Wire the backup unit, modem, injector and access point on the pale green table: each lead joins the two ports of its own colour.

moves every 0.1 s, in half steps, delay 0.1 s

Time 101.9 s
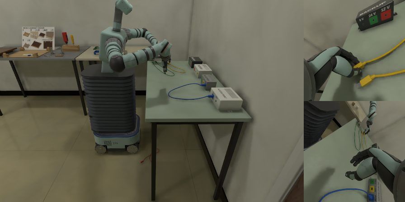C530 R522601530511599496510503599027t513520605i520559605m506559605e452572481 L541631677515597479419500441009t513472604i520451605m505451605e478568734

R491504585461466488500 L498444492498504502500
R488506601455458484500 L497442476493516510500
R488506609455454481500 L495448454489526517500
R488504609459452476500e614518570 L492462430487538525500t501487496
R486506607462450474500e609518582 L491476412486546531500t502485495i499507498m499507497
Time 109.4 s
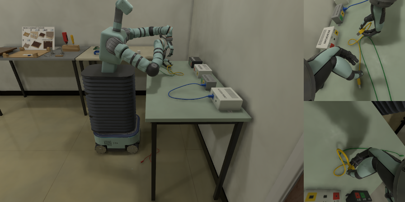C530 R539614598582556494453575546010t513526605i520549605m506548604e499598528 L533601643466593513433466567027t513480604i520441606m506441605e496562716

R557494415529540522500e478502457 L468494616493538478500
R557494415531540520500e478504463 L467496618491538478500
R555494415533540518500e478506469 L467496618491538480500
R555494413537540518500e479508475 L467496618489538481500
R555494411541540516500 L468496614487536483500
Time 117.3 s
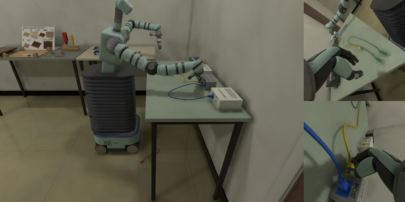C530 R590626542551586503497498600010t517529604i520552606m506552606e499594525 L519601702510599501483501599027t513480604i520441606m506441605e444550746

Rt500498500i500502500m500502500
Rt500498500i500502500
Rt499494500i500506499m500506499
Rt497494500m500506498
Rt497494500i500503499m500504498
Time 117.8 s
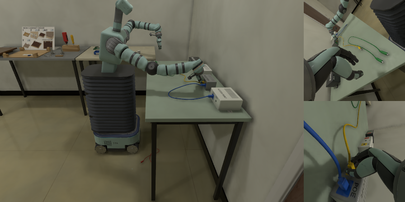C530 R590626542551586503498498600017t517526604i520556606m506556606e499594525 L519601702510599501483501599027t513480604i520441606m506441605e444550746

Rt497497501m500501500
R496496498
R492488498t498499500
R486478499
R472456500
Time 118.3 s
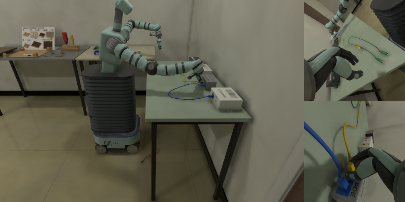C530 R590625542550586503498498600026t513521605i520559605m506559606e499594524 L519601702510599501483501599027t513480604i520441606m506441605e444550746

R458434498
R452422499
R452422497
R464442498
R478464499
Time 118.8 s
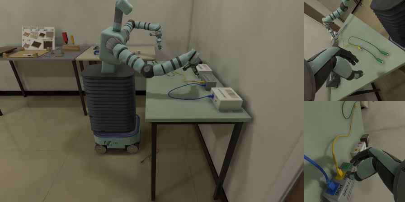C530 R580609542551586502498498600026t513520604i520559605m506559606e493595514 L519600702510599501483501599027t513480604i520441606m506441605e444550746

R488482499
R496492500
hold
hold
B500499500
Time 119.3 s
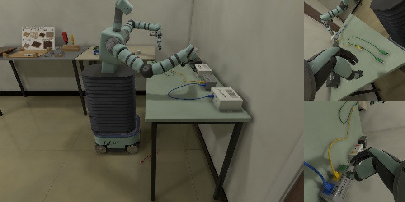C530 R577604542551586503498498600026t513520604i520559605m506559606e492594512 L519601702510599501483501599027t513480604i520441606m506441605e444550746

B499490499
B498476498
B498464497
B498461496
R497500490 B498467496
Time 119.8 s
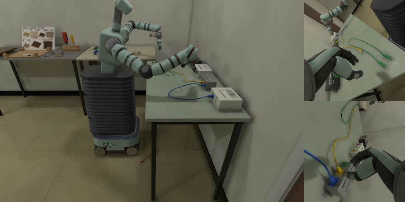C530 R576604533551586502498498600026t513520604i520559605m506559606e490594502 L519601693510599500484501599027t513480604i520441606m506441605e444550737

B498482498
hold
L497506522498500500500
hold
hold
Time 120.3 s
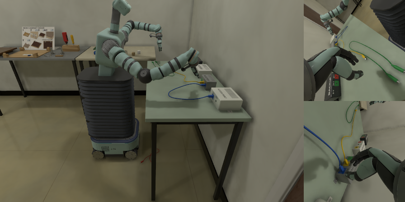C530 R575604522551586502499498600026t513520604i520559605m506559606e489594493 L519601683510599501484501599027t513480604i520441606m506441605e445550727

hold
hold
hold
L496498504
hold
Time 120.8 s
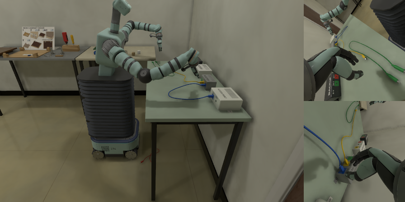C530 R575604521551586502499498600026t513520604i520559605m506559606e489594493 L519600682510599501484500599027t513480604i520441606m506441605e445550727

hold
R488496495500500502500 L498498494504494502500
R473496491500502506500 L499500490508488504500
R447492487499504512500 L501502484515476509500
R419490481499506518500 L505506478523460517500
